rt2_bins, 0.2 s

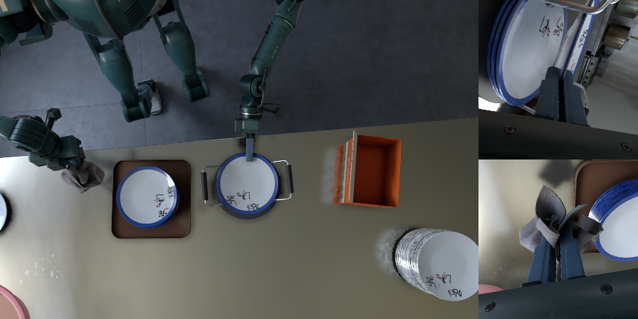R 463 -210 1007, 17 -3 -99, 8 100 -2, 7. L 573 255 900, 86 -30 -41, 39 -14 91, 3. Base. Camera 716 199 2000, -13 2 -99, 29 96 -2

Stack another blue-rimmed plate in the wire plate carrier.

0 128 128 128 128 128 128 241 128 128 108 129 130 128 255 128 128 128
